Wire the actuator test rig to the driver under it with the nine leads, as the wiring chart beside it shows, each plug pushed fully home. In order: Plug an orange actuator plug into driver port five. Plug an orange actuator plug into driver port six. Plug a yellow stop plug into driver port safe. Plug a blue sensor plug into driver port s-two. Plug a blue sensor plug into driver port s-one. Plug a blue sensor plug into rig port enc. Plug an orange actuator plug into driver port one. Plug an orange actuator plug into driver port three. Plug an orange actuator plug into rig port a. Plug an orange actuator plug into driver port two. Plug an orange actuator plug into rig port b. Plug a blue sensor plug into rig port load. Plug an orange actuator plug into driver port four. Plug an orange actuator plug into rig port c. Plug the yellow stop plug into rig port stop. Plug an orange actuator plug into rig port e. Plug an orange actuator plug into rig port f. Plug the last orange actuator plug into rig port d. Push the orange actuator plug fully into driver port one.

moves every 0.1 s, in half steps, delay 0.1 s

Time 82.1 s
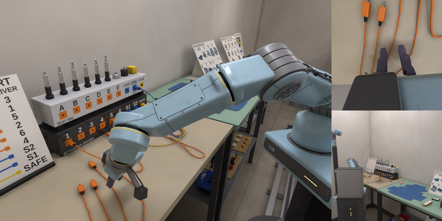C525 R463606364463590521551501586024e557530362

R433486583509482516500
R445488569507486514500
R460490550506488510500
R480494526
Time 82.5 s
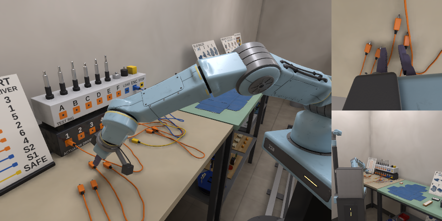C525 R449603382450584521540500592024e550530373

R492498508501498502500
hold
hold
R500502500500508500503
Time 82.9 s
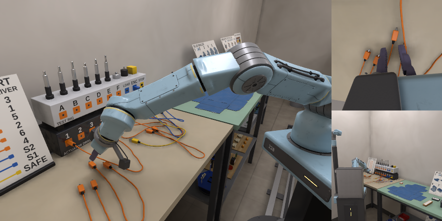C525 R446603386448583521537500593024e549531376

R499502496500516500500
R499504494500520500500
R499504494500522500500
R497506495500522500500
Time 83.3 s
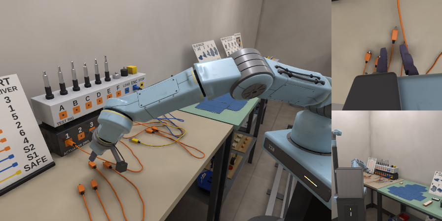C525 R446603385450583526546500589027e549535373

R494510499500522500500
R488524506500516500500
R480536514500510500500
R480540524
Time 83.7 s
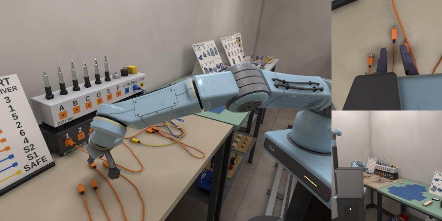C525 R445604384454583533558500582027e547543372

R485534527
R489528522500500500500
R488526516
R491516510
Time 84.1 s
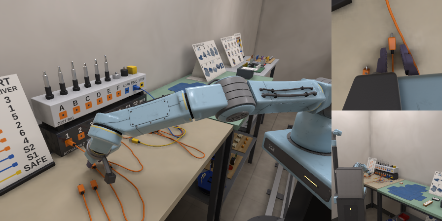C525 R441613390455583534560500580027e543552378

R497508505
hold
hold
R500498500500500500473
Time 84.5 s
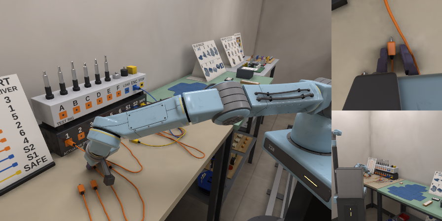C525 R440616391456583534560500580027e542555380

hold
hold
hold
hold
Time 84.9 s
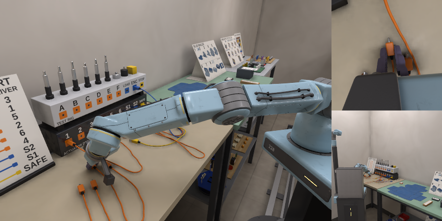C525 R440616391456583534560500580015e542554380

hold
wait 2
R500498498
R511480490
R521460482
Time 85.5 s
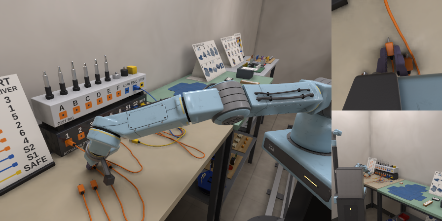C525 R440615391456583534560500580015e542554379

R527452480
R524460485
R514478491
hold
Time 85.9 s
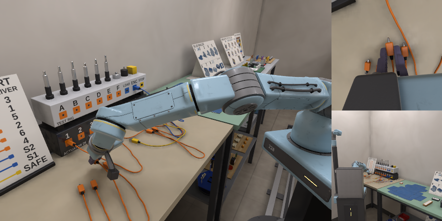C525 R445607387455583534560500580015e546543373

R498500500
hold
R501496502
R506484508
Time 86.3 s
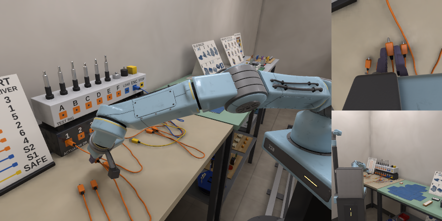C525 R445606387455583534560500580015e547543373

R510470517498498501500e512464494
R508466545495496503500
R501470574495496503500
R494482589493496503500
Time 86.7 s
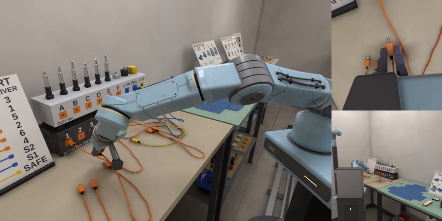C525 R447600392454583532559502581015e549535373

R489494590493496503500
R484512585493496503500
R479522583495496503500
R473528580496496501500
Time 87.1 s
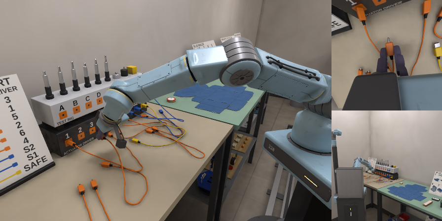C525 R445599411452583527557507582015e545529387

R471528573496496501500
R471522553
R472514532
R482508514
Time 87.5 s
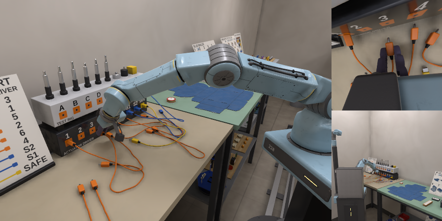C525 R439605426451584523555509583015e540536401

hold
R500498498
hold
hold
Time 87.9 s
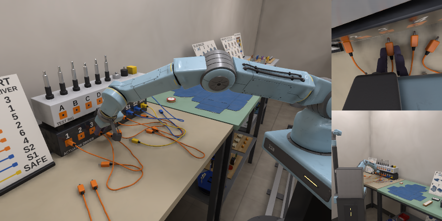C525 R436606428450584523555509583015e538539403

R493500504
R486500509
R486500509
R488500507
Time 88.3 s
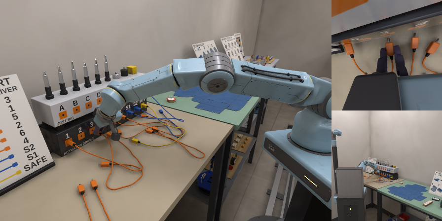C525 R435606429450584523555509583015e538542404

R488500507
R486500509
R483500510
R483500510
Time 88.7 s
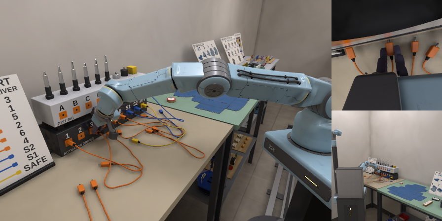C525 R433606430451584523555509583015e537546407

hold
hold
R496500501
R499500498
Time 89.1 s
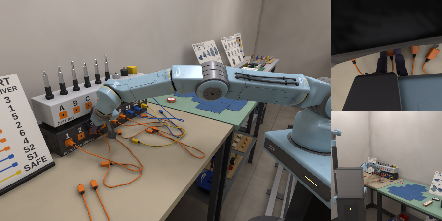C525 R432606431451584523555509583015e536548409

R500500498
hold
R500498498
hold
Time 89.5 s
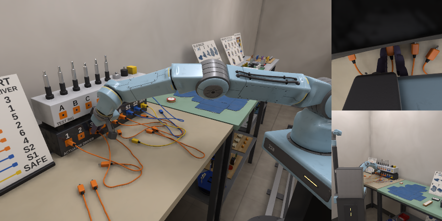C525 R432606431450584523555509583015e536546408

R500498498500500500510
R500498498500500500509
hold
hold
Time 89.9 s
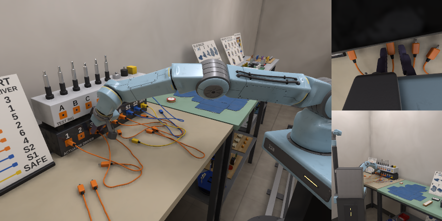C525 R432606431450584523555509583024e536546408

R502498500
R508486494
R516472485500498500500
R533468475501492496500
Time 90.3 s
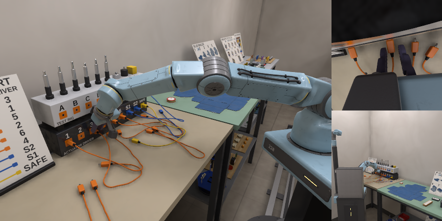C525 R433604430450584523554509583024e537544407

R547474464502482492500
R557488456501474488500
R561500449501470486500
R559506450501470486500
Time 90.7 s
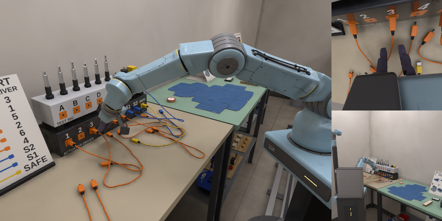C525 R444599422453587517542505591024e542528401

R559506450501468486500
R558504452502468484500
R561504450502468484500
R558506452501468486500
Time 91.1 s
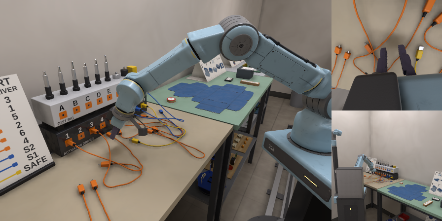C525 R457600411460591507519501598024e548516400

R560506452501468486500
R560506452500468484500
R558506454500470484500
R545504465501476488500
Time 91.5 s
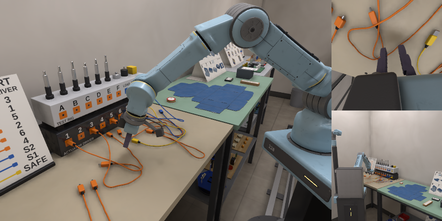C525 R470602400469595499494499600024e553508400

R533502473502482492500
R518500486501490496500
hold
hold
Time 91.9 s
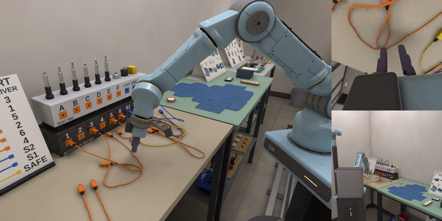C525 R476602395474597497483499599024e555505400

hold
R494518499
R488538497
R486548497498500500500
R486550497
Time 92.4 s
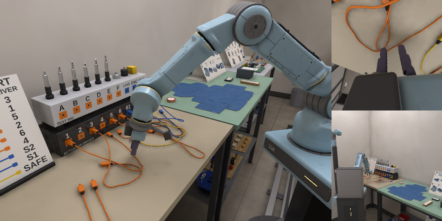C525 R475606395474597497483499599024e553508400

R488544499
R490534498
R494520499
R498510500
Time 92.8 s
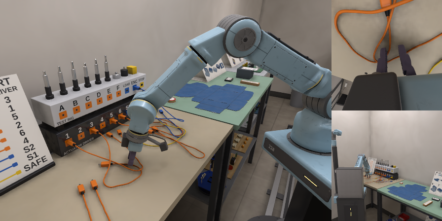C525 R473616394475597496483500599024e548515400

hold
R500500500
R498500500500500500476
R500500500
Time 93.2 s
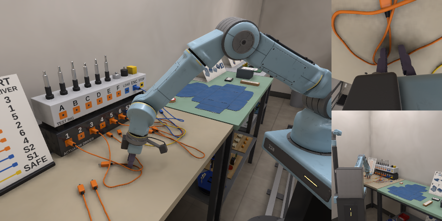C525 R472617394475597496483500599024e548516400

hold
hold
R503498503
R520490513500492500500
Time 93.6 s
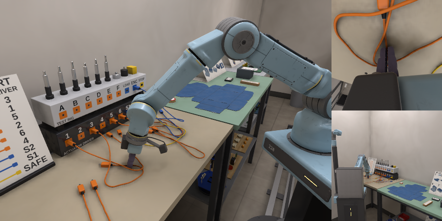C525 R472617394475597496483500599003e548516400

R540482524500482500500
R554484533500476500500
R563492539500474500500
R565496540500472500500
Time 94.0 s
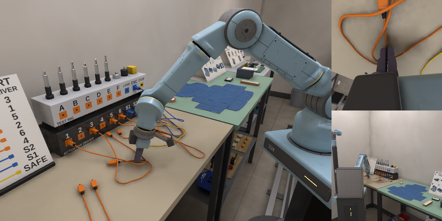C525 R480614399475597493472500596002e551509407

R563498539500474500500
R565502540500474500500
R563506537499474498500
R561512531499476498500
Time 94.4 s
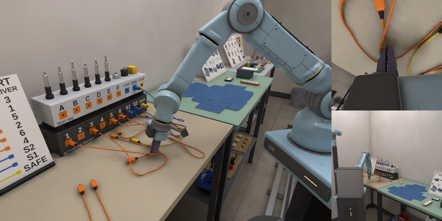C525 R493614408476596489454499589002e556501420

R546514523500480498521
R525512514
hold
hold
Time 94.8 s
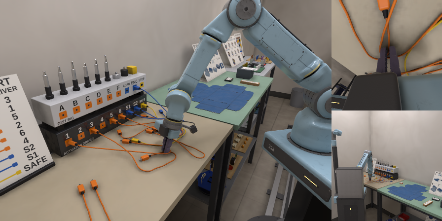C525 R502616413478597486442499581006e558499429

hold
R500500500500500500500
R502496500
R501478502500504502500
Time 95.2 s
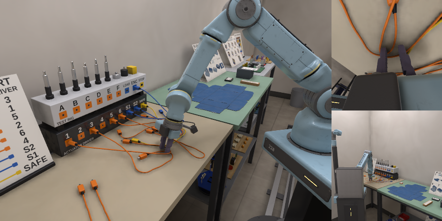C525 R503616413479597485442500581024e558500429

R501462504497508505500
R491462502496518509500
R480472499495526513500
R474480496494530517500
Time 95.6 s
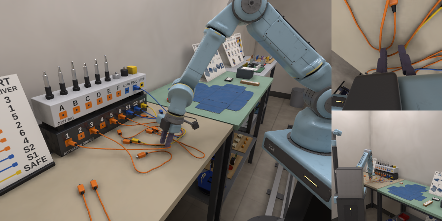C525 R503611414475596485446499584024e562495429

R474484498494530519500
R472486498494530517500
R472486496494530517500
R474484496494530517500
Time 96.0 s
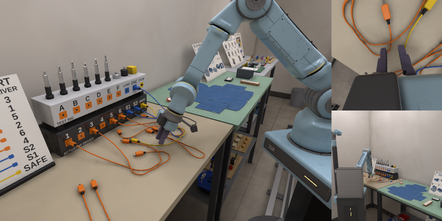C525 R496606413459590489469498595024e563493426

R476486498494530517500
R478490497497524514500
R484492498498518510500
hold
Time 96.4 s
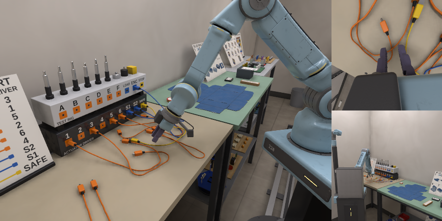C525 R491604412446584495490499599024e563493421

hold
hold
hold
R495504497500492500500
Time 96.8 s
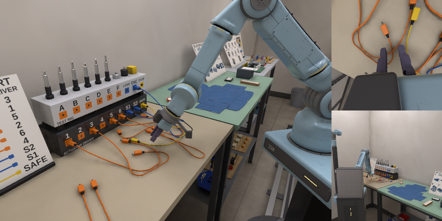C525 R490603412444583497494500600024e563493420

R489508495500484500500
R484510496500478502500
R482512496500474502500
R479516495500476500500
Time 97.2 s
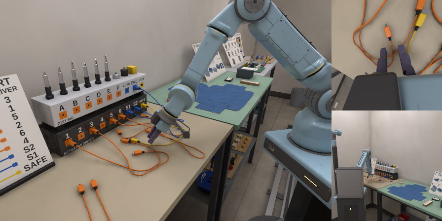C525 R488605411445583490481500598024e561495425

R477522493500478500500
R476530490500484500500
R475536492500492500500
R478536491
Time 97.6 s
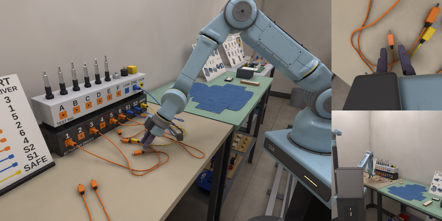C525 R482610410447583482467499595024e557502433

R481530494
R486518497
R494508499
R498502500
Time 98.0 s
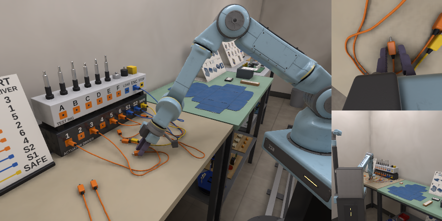C525 R479616408447583482467499594024e552508432

hold
R500500500500500500476
hold
hold
hold
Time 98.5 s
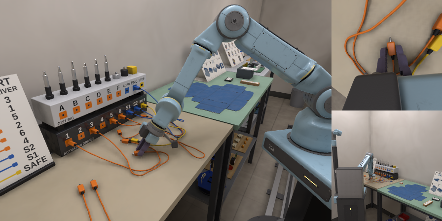C525 R479616408447583482467499594019e552508432

hold
hold
R508490502
R521470507
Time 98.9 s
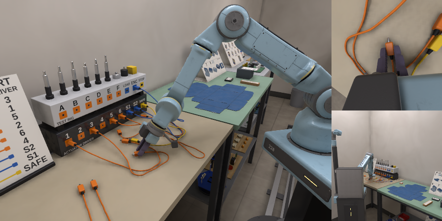C525 R479616408447583482467499594015e552508432

R521446509496504501500
R508430508487510501500
R485434505481518502500
R459454499479522501500
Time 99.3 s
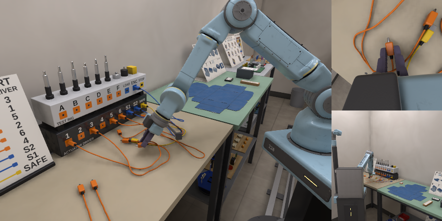C525 R482605410446582481470503595015e558501435

R442468493477524503500
R438474492475526502500
R440472494475526502500
R438474492477526503500
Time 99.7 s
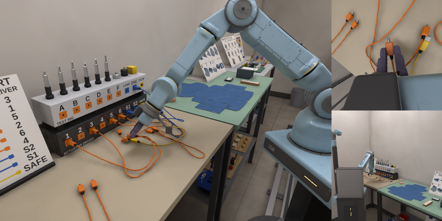C525 R471597409441577477488520597015e558502437

R438474492476526505500
R438472492476526505500
R440474494477526503500
R440474494477524503500
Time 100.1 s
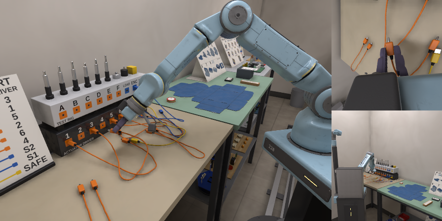C525 R457591407434571476506537593015e554506435

R438474492477524503500
R439474496477526503500
R440474492476526505500
R438474494476526505500
